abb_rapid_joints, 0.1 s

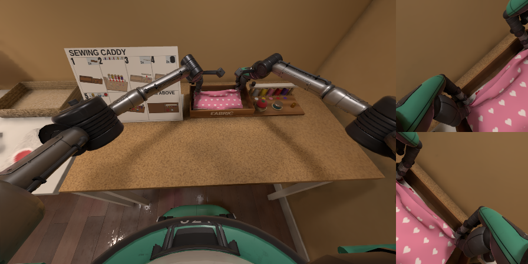R joints 74 41 -75 69 59 -44 20, 692 -233 865, 11 0 -99, 97 23 10, 0, tips 15 35 124, 23 46 124, 6 45 124, -10 42 57, -22 41 52. L joints 73 6 -71 56 31 -59 48, 681 -26 865, 10 0 -100, -99 12 -10, 0, tips 17 -33 124, 23 -47 125, 6 -45 124, -10 -42 57, -22 -42 52. Torso joints 253. Base. Camera 126 -3 1294, 57 -2 -82, -4 -100 0
T_ROB_R: MoveAbsJ [74.4,40.7,-74.5,68.7,59.1,-43.6,20.0], vmax, fine, tool0;
T_ROB_R: g_MoveTo 0.0;
T_ROB_R: Set_thumb [15.5,34.6,124.1];
T_ROB_R: Set_index [22.5,46.1,124.2];
T_ROB_R: Set_middle [5.8,45.3,123.7];
T_ROB_R: Set_ring [-10.3,42.0,57.0];
T_ROB_R: Set_little [-22.0,41.1,51.8];
T_ROB_L: MoveAbsJ [73.3,5.8,-71.1,56.4,30.9,-59.1,48.5], vmax, fine, tool0;
T_ROB_L: g_MoveTo 0.0;
T_ROB_L: Set_thumb [17.2,-33.0,123.9];
T_ROB_L: Set_index [23.3,-47.0,124.6];
T_ROB_L: Set_middle [6.4,-45.0,123.7];
T_ROB_L: Set_ring [-10.4,-42.4,56.8];
T_ROB_L: Set_little [-22.2,-41.5,51.6];
Set_torso [252.6];
Set_base [0.0,0.0,0.0];

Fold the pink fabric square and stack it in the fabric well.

T_ROB_R: MoveAbsJ [74.5,40.5,-74.4,68.3,59.3,-43.7,19.7], vmax, fine, tool0;
T_ROB_R: g_MoveTo 17.7;
T_ROB_R: Set_thumb [15.4,29.3,124.4];
T_ROB_R: Set_index [24.0,64.4,126.3];
T_ROB_R: Set_middle [6.3,65.2,125.6];
T_ROB_R: Set_ring [-10.2,40.6,63.6];
T_ROB_R: Set_little [-20.8,39.6,57.4];
T_ROB_L: MoveAbsJ [73.5,5.4,-71.0,55.7,31.1,-58.9,48.1], vmax, fine, tool0;
T_ROB_L: g_MoveTo 17.3;
T_ROB_L: Set_thumb [15.0,-29.2,124.3];
T_ROB_L: Set_index [24.3,-64.3,125.5];
T_ROB_L: Set_middle [6.9,-64.5,125.2];
T_ROB_L: Set_ring [-10.4,-41.0,63.3];
T_ROB_L: Set_little [-21.1,-38.9,58.2];
